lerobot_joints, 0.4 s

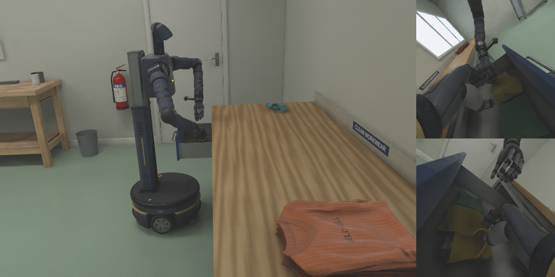R joints 23 51 -83 109 79 -10 -51, 283 -58 661, 7 34 -94, 20 92 34, 16, tips 15 32 124, 21 63 125, 4 62 125, -13 61 122, -28 63 110. L joints 80 58 -139 125 39 8 4, 268 96 768, 1 -37 -93, -3 93 -37, 44, tips 15 -18 125, 21 -77 126, 4 -76 125, -13 -77 121, -27 -79 109. Torso joints 665. Base. Camera 479 -2319 1490, -5 94 -34, 100 4 -4
{"right_j1.pos": 23.3, "right_j2.pos": 51.5, "right_j3.pos": -83.4, "right_j4.pos": 108.7, "right_j5.pos": 79.5, "right_j6.pos": -9.6, "right_j7.pos": -51.2, "right_grip.pos": 16, "right_thumb_x.pos": 15.3, "right_thumb_y.pos": 32.1, "right_thumb_z.pos": 124.4, "right_index_x.pos": 20.7, "right_index_y.pos": 63.0, "right_index_z.pos": 125.1, "right_middle_x.pos": 3.9, "right_middle_y.pos": 62.3, "right_middle_z.pos": 125.2, "right_ring_x.pos": -12.7, "right_ring_y.pos": 60.7, "right_ring_z.pos": 121.6, "right_little_x.pos": -28.0, "right_little_y.pos": 62.7, "right_little_z.pos": 109.5, "left_j1.pos": 80.0, "left_j2.pos": 57.5, "left_j3.pos": -138.8, "left_j4.pos": 125.1, "left_j5.pos": 39.4, "left_j6.pos": 8.1, "left_j7.pos": 4.2, "left_grip.pos": 46, "left_thumb_x.pos": 14.8, "left_thumb_y.pos": -17.5, "left_thumb_z.pos": 124.6, "left_index_x.pos": 21.4, "left_index_y.pos": -76.6, "left_index_z.pos": 125.6, "left_middle_x.pos": 3.9, "left_middle_y.pos": -76.5, "left_middle_z.pos": 125.3, "left_ring_x.pos": -12.6, "left_ring_y.pos": -76.8, "left_ring_z.pos": 121.5, "left_little_x.pos": -27.4, "left_little_y.pos": -78.6, "left_little_z.pos": 109.4, "t1.pos": 664.7, "forward.pos": 0.0, "left.pos": 0.0, "turn_left.pos": 0.0}

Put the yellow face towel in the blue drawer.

{"right_j1.pos": 24.2, "right_j2.pos": 52.0, "right_j3.pos": -84.9, "right_j4.pos": 108.4, "right_j5.pos": 83.6, "right_j6.pos": -8.6, "right_j7.pos": -54.9, "right_grip.pos": 8, "right_thumb_x.pos": 15.3, "right_thumb_y.pos": 36.7, "right_thumb_z.pos": 123.4, "right_index_x.pos": 20.7, "right_index_y.pos": 59.7, "right_index_z.pos": 124.7, "right_middle_x.pos": 3.9, "right_middle_y.pos": 57.1, "right_middle_z.pos": 125.1, "right_ring_x.pos": -12.7, "right_ring_y.pos": 56.1, "right_ring_z.pos": 121.6, "right_little_x.pos": -28.0, "right_little_y.pos": 58.3, "right_little_z.pos": 109.5, "left_j1.pos": 79.9, "left_j2.pos": 57.5, "left_j3.pos": -138.8, "left_j4.pos": 125.0, "left_j5.pos": 39.4, "left_j6.pos": 8.1, "left_j7.pos": 4.1, "left_grip.pos": 46, "left_thumb_x.pos": 15.0, "left_thumb_y.pos": -18.1, "left_thumb_z.pos": 124.6, "left_index_x.pos": 21.4, "left_index_y.pos": -76.7, "left_index_z.pos": 125.5, "left_middle_x.pos": 3.9, "left_middle_y.pos": -76.5, "left_middle_z.pos": 125.3, "left_ring_x.pos": -12.6, "left_ring_y.pos": -77.0, "left_ring_z.pos": 121.5, "left_little_x.pos": -27.5, "left_little_y.pos": -77.9, "left_little_z.pos": 109.4, "t1.pos": 664.9, "forward.pos": 0.0, "left.pos": 0.0, "turn_left.pos": 0.0}
